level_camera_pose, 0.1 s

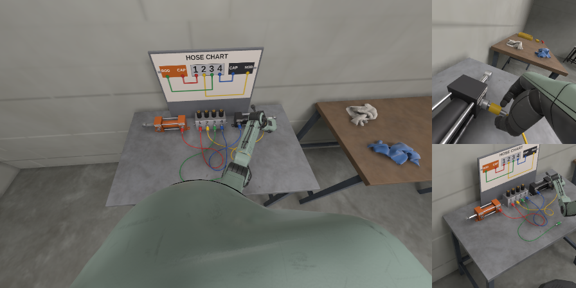R 328 779 629, -3 94 34, 100 0 8, 13, tips 19 33 148, 22 76 150, 8 54 76, -14 52 67. Base. Head -20 57. Camera 831, 0 84 54, 100 0 0
R582695407497594534600500508013t500500500i500500500m500500500r500500500 B500500500 E500500

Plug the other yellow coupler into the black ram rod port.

R582695406497594534600500508013i499502500m500499507r500497508
